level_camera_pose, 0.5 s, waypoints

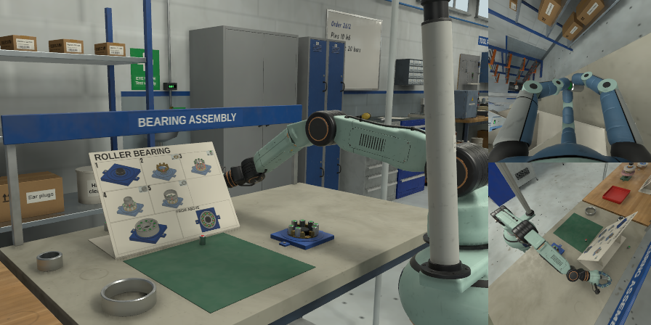R -190 385 1546, -89 41 22, 39 91 -11, 9, tips 0 -8 143, 14 4 145, -15 5 145. Base. Camera 1327, 0 17 99, 100 -1 0
R453596637411541522539591489009t500500500i500500500m500500500 B500500500

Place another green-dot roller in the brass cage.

R497594624410542515541591490000t500501499i489498495m510498495
